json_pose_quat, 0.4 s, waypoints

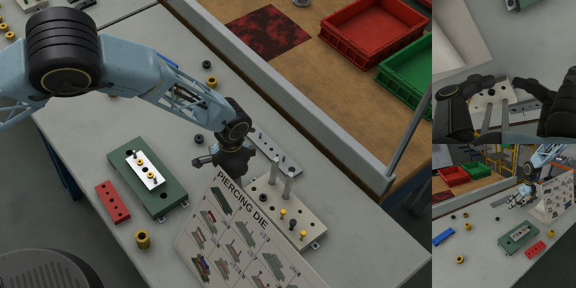R 754 -172 928, 4 -3 -100, 23 97 -2, 32, tips 0 -29 158, 30 125 157, 0 26 160, -30 124 157. Base. Camera 389 -820 2118, 26 54 -80, 90 -43 0
{"arm": {"position": [0.754, -0.172, 0.928], "rotation": [0.022, 0.117, 0.993, -0.015], "gripper": 0.032, "thumb": [0.000, -0.029, 0.158], "index": [0.030, 0.125, 0.157], "middle": [0.000, 0.026, 0.160], "ring": [-0.030, 0.124, 0.157]}, "base": [0.000, 0.000, 0.000]}

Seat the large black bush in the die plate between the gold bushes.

{"arm": {"position": [0.820, -0.221, 0.914], "rotation": [0.036, -0.031, 0.999, -0.016]}}
